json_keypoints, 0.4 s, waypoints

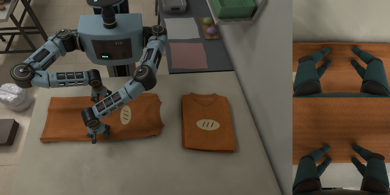R 257 -100 23, 0 1 -100, -1 -100 -1, 52, tips 19 -34 131, 19 34 131, -19 34 131, -19 -34 131. L 477 -102 23, -1 1 -100, -1 -100 -1, 52, tips 19 34 131, 19 -34 131, -19 -34 131, -19 34 131. Base. Camera 855 129 1023, -51 3 -86, 6 100 0
{"right": {"points": [257.0, -101.1, 142.9, 256.9, -64.4, 23.1, 256.5, -136.5, 22.7], "thumb": [18.7, -34.0, 131.3], "index": [18.6, 34.4, 130.8], "middle": [-18.6, 34.4, 131.1], "ring": [-18.6, -33.9, 130.8]}, "left": {"points": [477.2, -102.3, 143.0, 476.0, -137.6, 22.8, 477.1, -65.5, 23.3], "thumb": [18.7, 33.9, 131.2], "index": [18.6, -34.4, 131.1], "middle": [-18.6, -34.4, 131.2], "ring": [-18.6, 34.0, 131.2]}, "base": [0.0, 0.0, 0.000]}

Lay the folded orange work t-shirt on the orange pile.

{"right": {"points": [257.1, -101.1, 135.6, 257.3, -64.4, 15.8, 256.8, -136.3, 15.4], "thumb": [18.3, -34.4, 130.8], "middle": [-18.6, 34.1, 131.1], "ring": [-18.6, -33.8, 131.7]}, "left": {"points": [477.7, -101.7, 135.4, 476.9, -137.2, 15.2, 477.9, -65.1, 15.6], "thumb": [18.7, 34.5, 131.1], "index": [18.6, -34.5, 131.2], "middle": [-18.6, -34.3, 131.2], "ring": [-18.6, 33.9, 131.3]}, "base": [-0.2, -0.2, 0.000]}
